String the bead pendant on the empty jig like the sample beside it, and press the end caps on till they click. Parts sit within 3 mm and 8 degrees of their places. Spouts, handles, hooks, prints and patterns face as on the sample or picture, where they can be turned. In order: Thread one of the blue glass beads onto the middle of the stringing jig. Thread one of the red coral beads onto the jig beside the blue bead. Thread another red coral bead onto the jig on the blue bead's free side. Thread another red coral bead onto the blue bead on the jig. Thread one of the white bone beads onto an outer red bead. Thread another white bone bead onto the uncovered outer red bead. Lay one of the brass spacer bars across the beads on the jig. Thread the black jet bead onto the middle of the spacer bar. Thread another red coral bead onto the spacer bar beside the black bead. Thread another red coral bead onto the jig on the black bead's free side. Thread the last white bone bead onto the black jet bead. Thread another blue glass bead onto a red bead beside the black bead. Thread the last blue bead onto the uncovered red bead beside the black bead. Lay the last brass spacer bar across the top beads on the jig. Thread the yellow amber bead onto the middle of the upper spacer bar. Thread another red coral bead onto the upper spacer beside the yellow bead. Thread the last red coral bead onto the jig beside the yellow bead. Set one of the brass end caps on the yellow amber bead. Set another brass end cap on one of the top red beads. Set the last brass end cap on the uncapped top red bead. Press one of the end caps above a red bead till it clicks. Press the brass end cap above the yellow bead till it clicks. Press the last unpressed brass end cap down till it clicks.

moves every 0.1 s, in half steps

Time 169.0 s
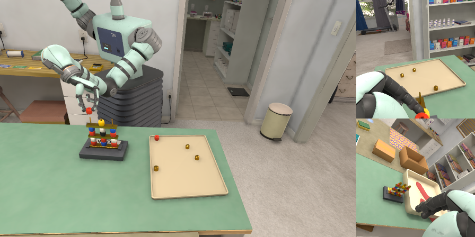C532 R372518480500600500444500417081t513490603i518589604m503590605e339493555 L433593399516577438403500476007t513475605i513448605m506463556e426607473

L505504488
L502504496
L502506502e493500505
L502510502e493502509
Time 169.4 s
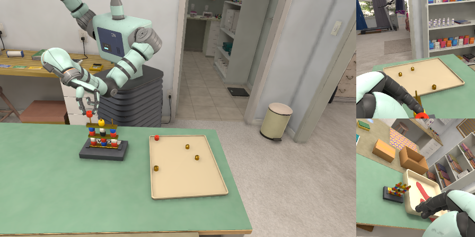C532 R372518480500600500444500417081t513490603i518589604m503590605e339493555 L434595397515577438403500476007t513475605i513448605m506463556e426607473

L500512502e497504508
L500516502
L500520502
L502520502
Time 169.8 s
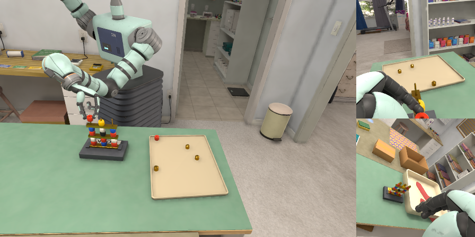C532 R372518480500600500444500417081t513490603i518589604m503590605e339493555 L434599397515577438403500476007t513475605i513447605m506463556e426609475

L502518502t500495499i500504499
L502510502t500499500i500501500e508508499
L500504502t500501500i500499500e506504497
Lt500501500i500499500e502500498
